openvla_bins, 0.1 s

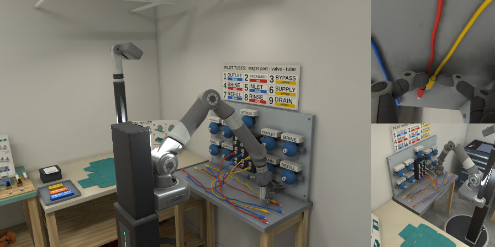R 465 420 1623, 28 95 16, 58 -30 75, 14, tips 0 -19 157, 30 125 157, 0 18 160, -30 123 158. Base. Camera 810, -4 -97 -23

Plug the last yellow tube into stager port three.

124 124 129 130 127 131 28 128 128 128 128 128 128 128 128 128 128 128 128 128 128 128
